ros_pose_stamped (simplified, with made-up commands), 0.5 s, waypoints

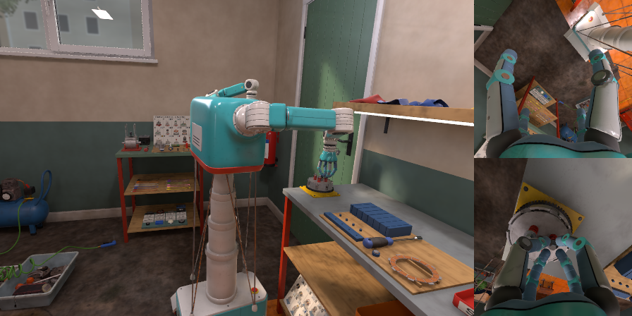R 517 -120 98, 0 0 -100, -44 -90 0, 16, tips 0 -15 123, 15 0 123, 0 15 123, -15 0 123. L 299 363 330, 0 0 -100, 0 -100 0, 126, tips 0 73 123, 73 0 123, 0 -73 123, -73 0 123. Base. Camera -366 -1096 482, 36 90 -24, 93 -36 3
right_pose: {position: {x: 0.5170, y: -0.1199, z: 0.0978}, orientation: {x: -0.975, y: 0.224, z: 0.002, w: 0.001}}
right_gripper: {position: 0.0164}
right_thumb: {thumb_x: 0.0000, thumb_y: -0.0147, thumb_z: 0.1231}
right_index: {index_x: 0.0152, index_y: 0.0000, index_z: 0.1234}
right_middle: {middle_x: 0.0000, middle_y: 0.0151, middle_z: 0.1229}
right_ring: {ring_x: -0.0149, ring_y: 0.0000, ring_z: 0.1231}
left_pose: {position: {x: 0.2992, y: 0.3632, z: 0.3298}, orientation: {x: 1.000, y: -0.001, z: -0.001, w: 0.000}}
left_gripper: {position: 0.1261}
left_thumb: {thumb_x: 0.0000, thumb_y: 0.0727, thumb_z: 0.1231}
left_index: {index_x: 0.0728, index_y: 0.0000, index_z: 0.1231}
left_middle: {middle_x: 0.0000, middle_y: -0.0728, middle_z: 0.1231}
left_ring: {ring_x: -0.0728, ring_y: 0.0000, ring_z: 0.1231}
base: {forward: 0.0000, left: 0.0000, turn_left: 0.000}

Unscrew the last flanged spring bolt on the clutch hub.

right_pose: {position: {x: 0.5170, y: -0.1201, z: 0.0985}, orientation: {x: -0.714, y: 0.700, z: 0.001, w: 0.001}}
right_index: {index_x: 0.0151, index_y: 0.0000, index_z: 0.1234}
right_middle: {middle_x: 0.0000, middle_y: 0.0147, middle_z: 0.1228}
right_ring: {ring_x: -0.0146, ring_y: 0.0000, ring_z: 0.1230}
left_pose: {position: {x: 0.2993, y: 0.3631, z: 0.3299}, orientation: {x: 1.000, y: -0.001, z: 0.000, w: 0.000}}
